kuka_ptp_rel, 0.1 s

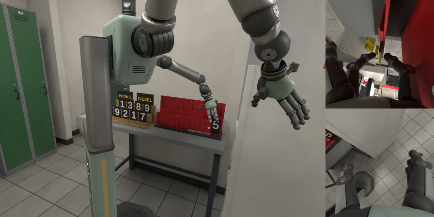R joints 17 142 -69 126 7 16 -159, 354 -563 382, 58 8 -81, 0 -100 -10, 126, tips 0 -75 145, 23 74 147, 0 74 147, -23 74 147. L joints 77 7 -108 51 -38 12 -5, 687 -46 131, 19 -46 -87, 83 55 -11, 19, tips 0 19 145, 23 -96 134, 0 -17 147, -23 -96 134. Torso joints 891. Base. Camera -238 -831 529, 49 82 -28, 86 -50 4

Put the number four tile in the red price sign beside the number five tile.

L: PTP_REL {A1 0.58, A2 0.62, A3 0.35, A4 1.39, A5 -0.47, A6 -0.48, A7 0.41}
L: GRIP(18.0)
L: SET_index({index_x 0.0, index_y 0.9, index_z 0.5})
